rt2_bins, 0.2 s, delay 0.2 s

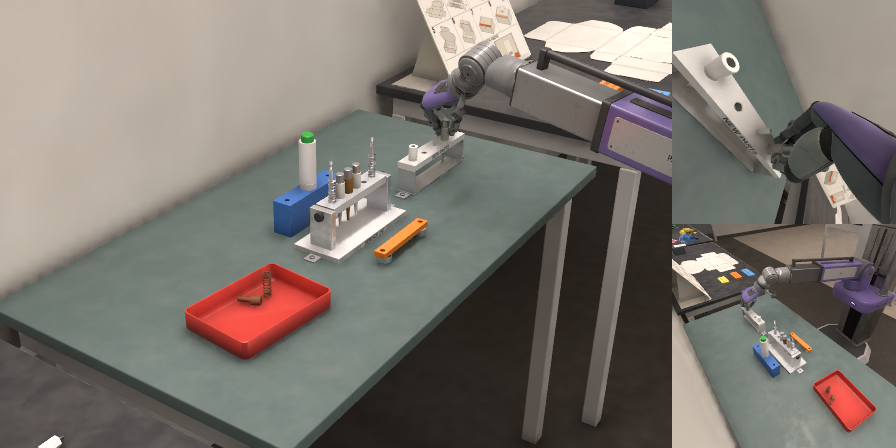R 804 -111 93, 5 -47 -88, 99 11 0, 11, tips 16 34 122, 24 60 122, 7 60 123, -9 31 75, -17 31 67. Base. Camera -222 1408 824, 58 -67 -47, -75 -66 0

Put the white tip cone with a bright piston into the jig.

0 128 128 148 128 128 128 255 128 128 128 128 128 128 128 128 128 128 128 127 128 127 126 128 128 128
